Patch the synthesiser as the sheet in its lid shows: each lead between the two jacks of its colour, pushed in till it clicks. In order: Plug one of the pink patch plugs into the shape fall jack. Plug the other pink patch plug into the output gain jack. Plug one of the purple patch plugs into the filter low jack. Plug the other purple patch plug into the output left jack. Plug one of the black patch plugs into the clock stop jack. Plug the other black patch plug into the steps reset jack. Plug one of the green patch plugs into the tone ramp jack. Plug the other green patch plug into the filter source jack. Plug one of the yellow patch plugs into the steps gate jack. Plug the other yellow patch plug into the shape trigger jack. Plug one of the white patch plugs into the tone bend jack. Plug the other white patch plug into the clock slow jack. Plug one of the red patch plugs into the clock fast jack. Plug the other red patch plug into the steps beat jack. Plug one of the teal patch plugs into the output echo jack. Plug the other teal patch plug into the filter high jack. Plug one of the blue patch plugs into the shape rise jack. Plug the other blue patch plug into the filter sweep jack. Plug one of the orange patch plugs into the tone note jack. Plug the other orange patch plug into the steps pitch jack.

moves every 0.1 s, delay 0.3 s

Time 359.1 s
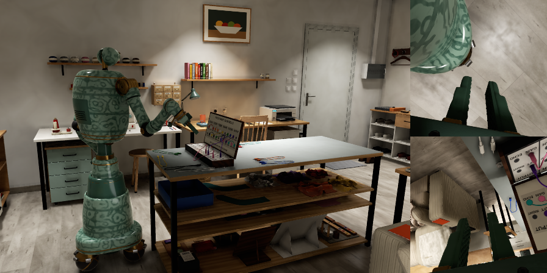C512 R497589710563577505494499600024e419592744 L288720860488598484420500560020e264606841

R527479497503525516500
R523488502504526514500
R519496507505526512500
R514505513506527509500
R510513519505528506500
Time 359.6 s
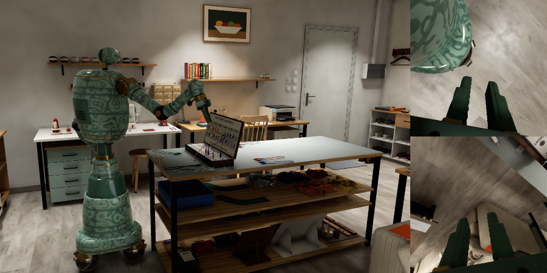C512 R513575706531594487538500593024e441564738 L288720860488598484420500560020e264606841

R507521524505529504500
R503527529504529503500e505506516
R498531530504529502500
R494533528505529502500
R491532526507529502500
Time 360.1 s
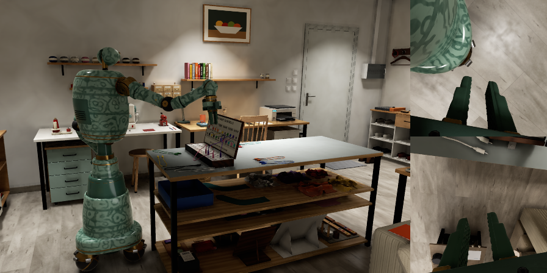C512 R517583717510598485580501560024e447556745 L288720860488598484420500560020e264606841

R489531523509528502500
R487531520510528501500
R485530518510527500500
R484529517511527500500
R483528515512527499500e488525516
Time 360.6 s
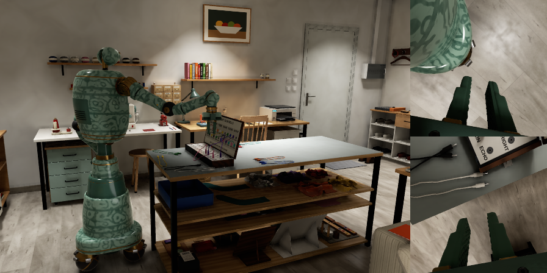C512 R512601730501600497600500509024e446566755 L288720860488598484420500560020e264606841

R482527513513526497500e484528516
R481527512512526495500e481529519
R481526512512526494500
R481526511512525493500
R480526510512525491500
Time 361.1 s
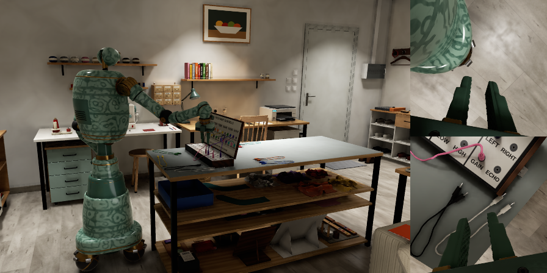C512 R503617738509598519591500459024e438581765 L288720860488598484420500560020e264606841

R480526509511525490500
R479526508510525489500e460528522
R479525508509525488500
R480523507507522488500
R483519505505518490500
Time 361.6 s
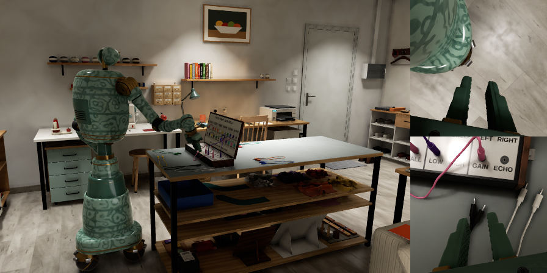C512 R492632743538588529561500421024e421596778 L288720860488598484420500560020e264606841

R489512503503513493500
R495506501
R500502500500501499500
R501500500
hold
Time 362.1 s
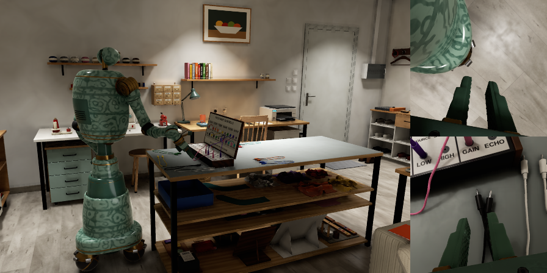C512 R484640745558578522536500407024e405603788 L288720860488598484420500560020e264606841

hold
R501500501500500500493
R509506504500499500500
R518512508500498500500
R524517509500498500500
R525519509500498500500
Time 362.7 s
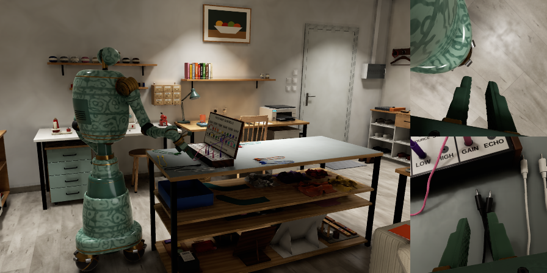C512 R485641746558578522536500407016e405603787 L288720860488598484420500560020e264606841

R518520508
R510519504
R505514502
R502510501500500500484
R501505500
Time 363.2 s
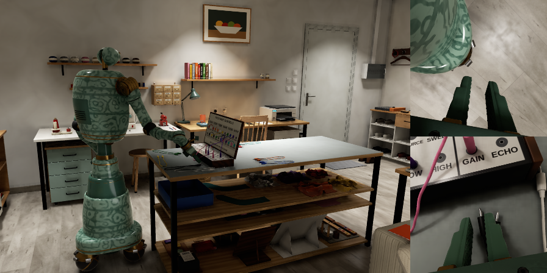C512 R496651750557578525539500408016e409602783 L288720860488598484420500560020e264606841

hold
R500503500
R500502501
R500500502
R500499504
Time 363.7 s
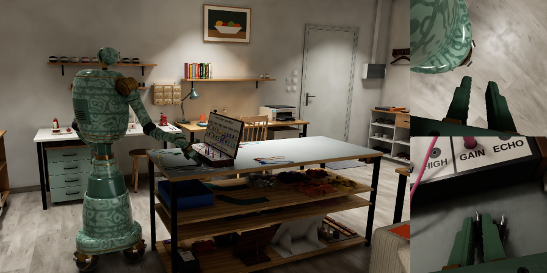C512 R497653751558578525539500408011e409602783 L288720860488598484420500560020e264606841

R500498509
R499498511
R499500509
R499501506500500500510
hold
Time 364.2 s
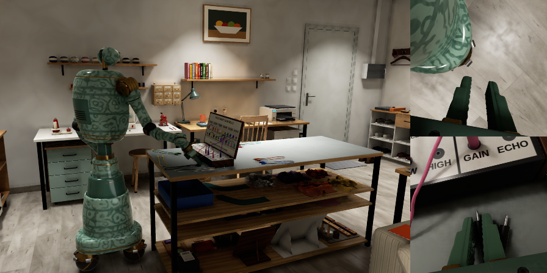C512 R497653753558578525539500408011e409602785 L288720860488598484420500560020e264606841

hold
R500500500
R499500500
R497499499
R494499498
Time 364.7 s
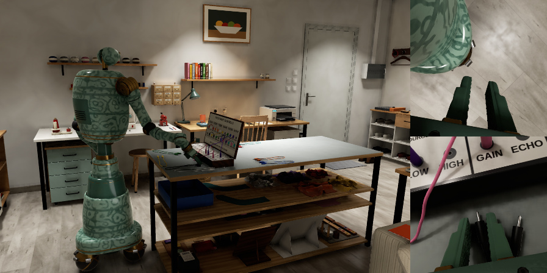C512 R497653756558578524539500408021e408602786 L288720860488598484420500560020e264606841

R493500497
R493501497
hold
hold
hold
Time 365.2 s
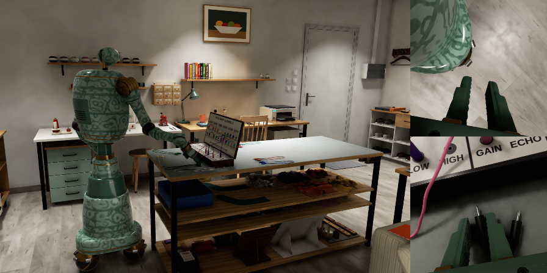C512 R494653755558578524539500408021e406602787 L288720860488598484420500560020e264606841

R500501499
R500502499
R499503500500500500480
hold
R500502500
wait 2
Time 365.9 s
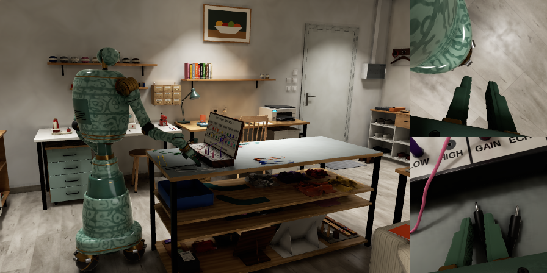C512 R493653754558578525539500408011e406602787 L288720860488598484420500560020e264606841

hold
R498491498499499502500
R495480496498496505500
R489474491495490511500
R482475485492485517500
R478481482489482519500
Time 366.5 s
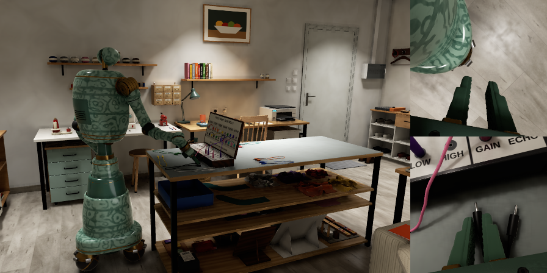C512 R492649754555580525541500409011e407602787 L288720860488598484420500560020e264606841

R477487482487481519500
R480490484485480519500
R485490487484480518500
R492488491483480516500
R500486496483479514500e507497493
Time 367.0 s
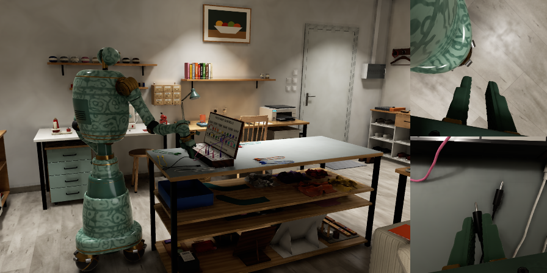C512 R482640745518597517569499427011e417598782 L288720860488598484420500560020e264606841

R511483504482479512500e509495494
R520481510482479510500e512492496
R524482515482478508500
R522486517482477506500
R512493519482477504500
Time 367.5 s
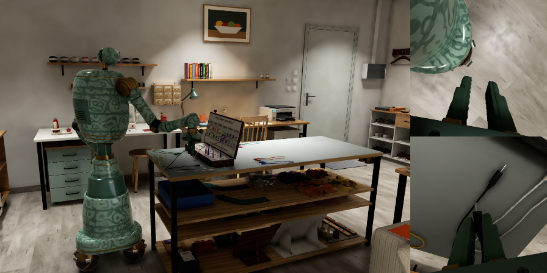C512 R484632745493598484592500460011e423595779 L288720860488598484420500560020e264606841

R500501520482477502500
R486506522482477500500
R474507525483476499500e455524489
R464503531486474499500e447524486
R457498535488474498500e444519485
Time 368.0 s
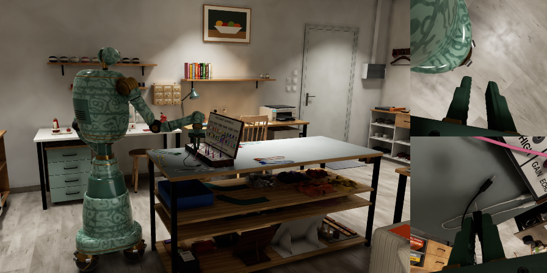C512 R488629756502586449600499503011e416599778 L288720860488598484420500560020e264606841

R454494537489474497500e445513482
R453492538490474496500e450507478
R453491538491474495500e457503475
R453490538493475495500e464499473
R453488539494475494500e472496473
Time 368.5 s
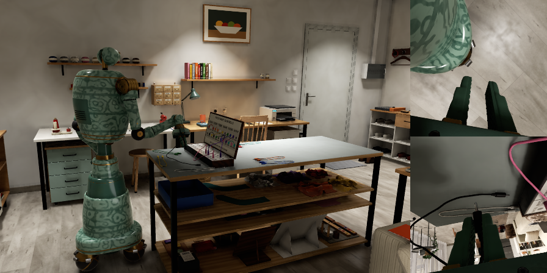C512 R465628775537570439586500551011e387608768 L288720860488598484420500560020e264606841

R453487540494475493500e480495475
R454488541495474493500e489495478
R457488543496473493500e498495482
R462487546497472492500e509497489
R470488548498471492500e520500496
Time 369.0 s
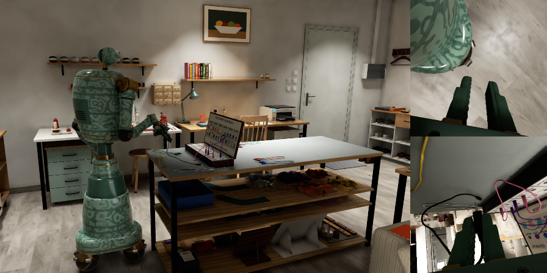C512 R438622797571557458551499586011e373606754 L288720860488598484420500560020e264606841

R488491552499471494500e535502504
R508495553499473497500e549500511
R533500544500480501500e555496512
R553504533500487504500e555492510
R563506523500493506500e551489509
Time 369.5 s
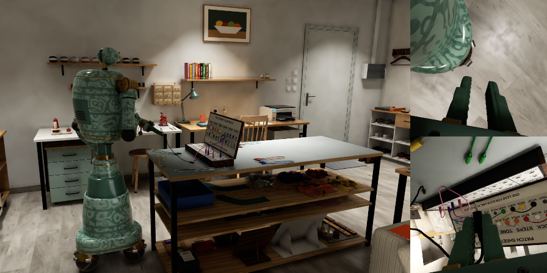C512 R426617824588547500500500600011e387606754 L288720860488598484420500560020e264606841

R565507516500498507500e546486509
R565509513500499507500e543484509
R565512512500499506500e541482510
R562518511500499506500e537482511
R556522510500500506500e531483512
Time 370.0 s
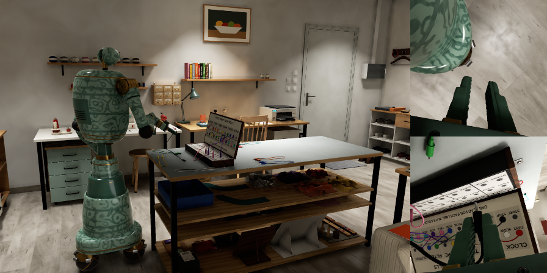C512 R457621837582556510487500599011e412600760 L288720860488598484420500560020e264606841

R539522506500500504500
R522519503500500502500
R510511500501500501500
hold
R502499499
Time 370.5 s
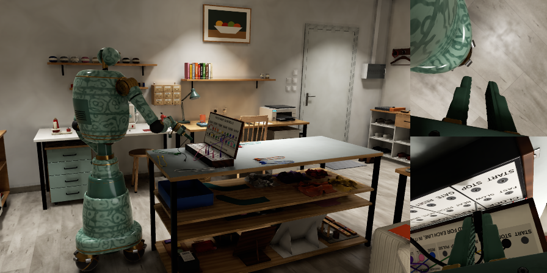C512 R480633842577563510486501599011e425594765 L288720860488598484420500560020e264606841

hold
R501499500
hold
hold
R501499501
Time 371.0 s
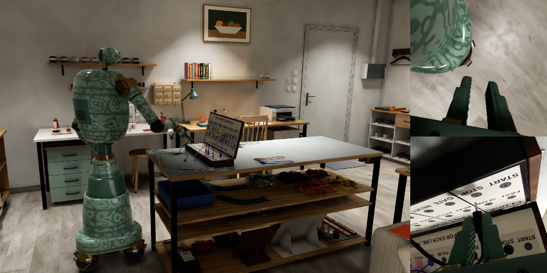C512 R481634842577563511486500599011e425593765 L288720860488598484420500560020e264606841

hold
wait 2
R499501500
R499503501
R499504501
R500504500
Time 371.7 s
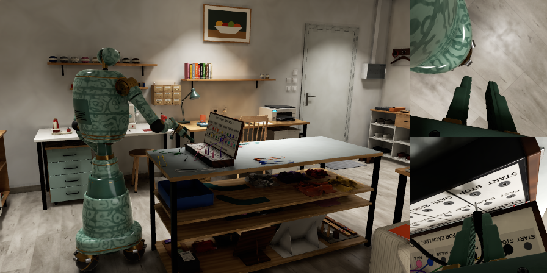C512 R481634843577563511486500599011e425593766 L288720860488598484420500560020e264606841

R500504500
R500504500
R500504500
R499505500
R499505500
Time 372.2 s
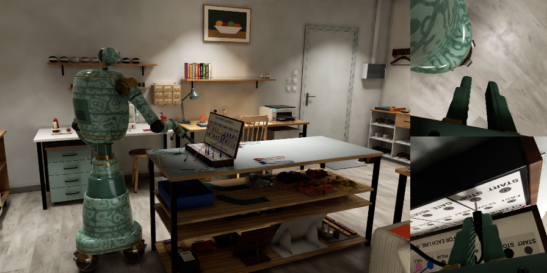C512 R481636843577563511486500599011e425594766 L288720860488598484420500560020e264606841

R500506499
R500506499
R500506499
R500507499
R500509499
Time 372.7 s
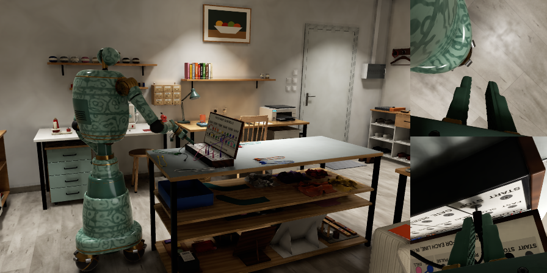C512 R481639843577563511486499599011e424594767 L288720860488598484420500560020e264606841

R500509499
R500509499
R500511499
R500513499
R502501500500500500500
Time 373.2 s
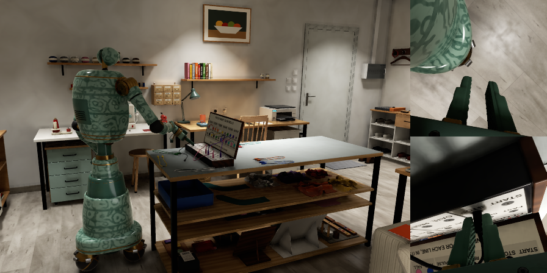C512 R481640843578562511486499599011e424594767 L288720860488598484420500560020e264606841

R501501499499500502500
hold
R500501499500500501500
hold
hold
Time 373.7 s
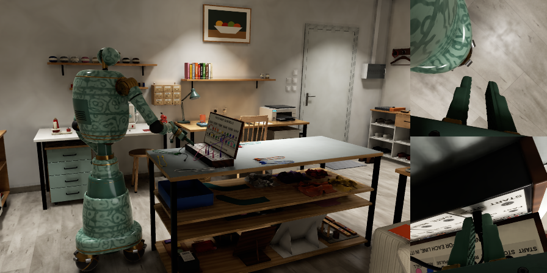C512 R481640843578562511487500599011e423595767 L288720860488598484420500560020e264606841

R500500500500500500500
hold
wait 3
R500500500500500500510
hold
hold
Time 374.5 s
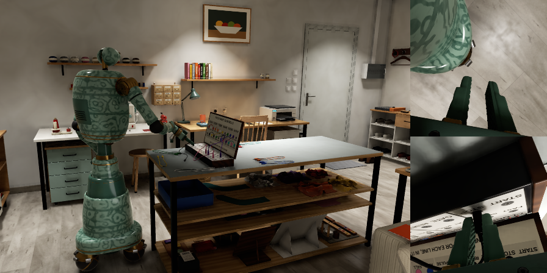C512 R481640843578562511486499599011e423595767 L288720860488598484420500560020e264606841

hold
R496496499500500501500
R488490497499500502500
R480482496498498504503
R475474495498495508500
R480471495497490513500
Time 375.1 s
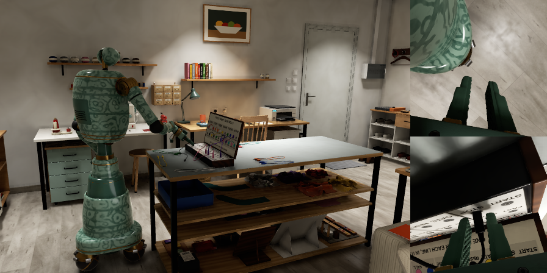C512 R480639843577562511486499599021e423595766 L288720860488598484420500560020e264606841

R492476496495486518500e519484487
R503482496493483522500
R509484496491481523500
R509485493490481523500
R509486487489481522500
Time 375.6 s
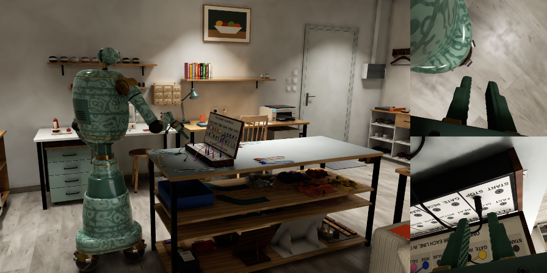C512 R471626840558579518469501595024e429590759 L288720860488598484420500560020e264606841

R510488479488481520500
R511491470486480519500
R511493460485480517500
R510496451485479516500
R508500445483479514500
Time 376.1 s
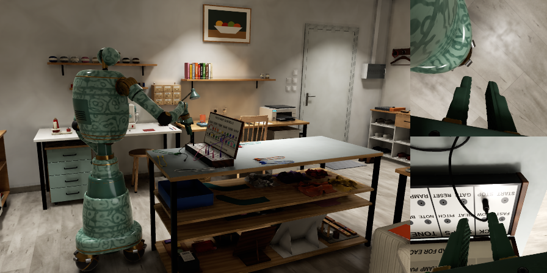C512 R476619833517598512436501577024e441576760 L288720860488598484420500560020e264606841

R505506443482479512500
R499514446481479511500
R492521453479480510500e498503498
R486528460478480508500e495511503
R481534467477480506500e494513506
